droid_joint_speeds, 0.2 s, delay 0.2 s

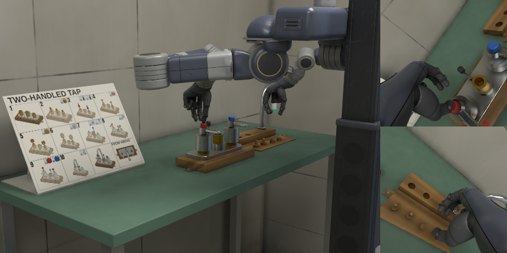R joints 98 93 -101 125 65 -47 37, 386 -336 133, 0 0 -100, 100 1 0, 32, tips 15 24 124, 24 70 125, 7 70 125, -10 41 66, -22 39 60. L joints 43 86 -89 122 56 -72 58, 419 70 160, 0 0 -100, -91 42 0, 28, tips 14 -26 123, 24 -68 125, 6 -69 125, -10 -40 66, -21 -39 59. Torso joints 574. Base. Camera -678 1372 487, 65 -74 -20, -75 -66 0

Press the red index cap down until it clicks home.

[0.00, 0.00, 0.00, 0.00, 0.00, 0.00, 0.00, 0.67, 0.000, 0.000, 0.000, 0.000, 0.000, 0.000, 0.000, 0.000, 0.000, 0.000, 0.000, 0.000, 0.000, 0.000, 0.000, -0.01, 0.04, 0.07, 0.01, 0.08, -0.04, -0.01, 0.71, 0.000, 0.000, 0.000, 0.000, 0.000, 0.000, 0.000, 0.000, 0.000, 0.000, 0.000, 0.000, 0.000, 0.000, 0.000, 0.000, 0.000, 0.000, 0.00]
